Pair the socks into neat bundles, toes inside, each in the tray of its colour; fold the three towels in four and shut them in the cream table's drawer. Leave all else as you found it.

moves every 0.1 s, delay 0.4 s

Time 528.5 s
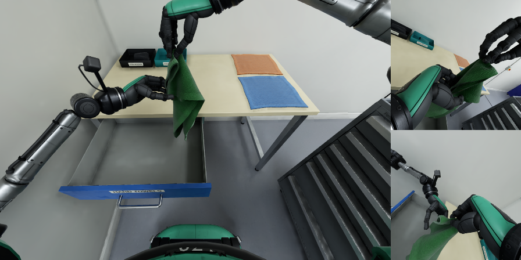C551 R485539349466594503406466507000t515538625i522552626m503551626r487547622l472549609e586522296 L481568344595531506506500400030t515476624i521430625m504432625r488431622l473426610e394581249 E500544

Lt499496500i500504500m500505500r500505500l500505500
Li500504500m500505500r500505500l500506500
Lt500496500i500504500m500505500r500505500l500506500
Lt500496500i500504500m500505500r500505500l500506500
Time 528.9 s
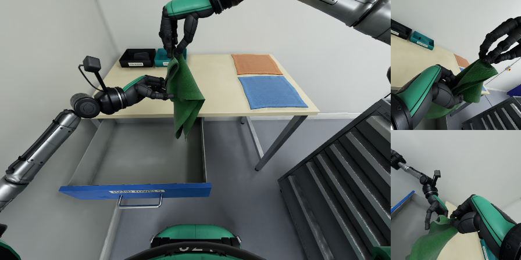C551 R485539349466594503406466507000t515538625i522552626m503551626r487547622l472549609e586522296 L481568344595531506506500400021t516473624i521435625m504438625r488437622l473432610e394581249 E500544

Lt500496500i500504500m500505500r500505500l500506500
Lt500496500i500504500m500505500r500505500l500506500
Lt500496500i500505500m500505500r500505500l500506500
Lt500495500i500505500m500506500r500505500l500506500
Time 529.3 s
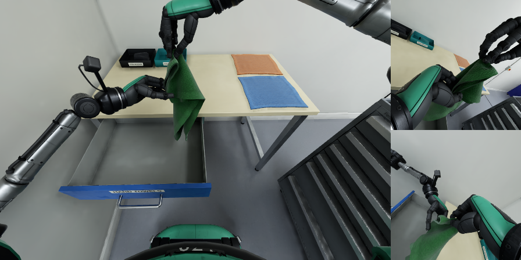C551 R485539349466594503406466507000t515538625i522552626m503551626r487547622l472549609e586522296 L481568344595531506506500400012t515469624i521440625m504444625r488444622l472439610e394581249 E500544

Lt500494500i500505500r500504500l500506499
Lt500492500i500506500m500505499
Lt500497499i500507499
Lt501494498
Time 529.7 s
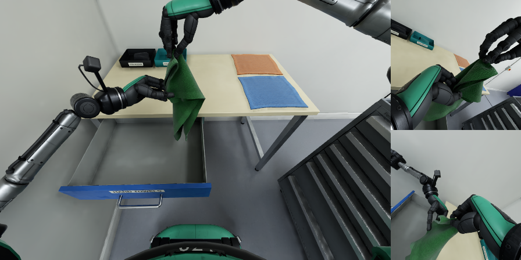C551 R485539349466594503406466507000t515538625i522552626m503551626r487547622l472549609e586522296 L481568344595531506506500400005t515466625i521444626m504448626r488450622l472446610e394581249 E500544

Lt502477492i499512495m501508495
Lt505461483i498518491m502512493
Lt507451474i497523488m502515491
hold
